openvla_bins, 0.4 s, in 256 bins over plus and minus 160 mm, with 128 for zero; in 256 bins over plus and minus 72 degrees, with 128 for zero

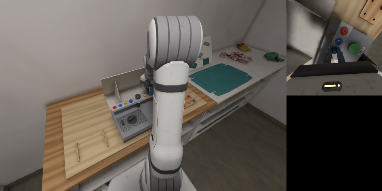R 42 -20 758, 1 72 70, 86 36 -37, 17. Base. Camera 660, 0 -73 -69

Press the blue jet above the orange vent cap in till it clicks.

128 128 128 128 128 128 73 128 128 128
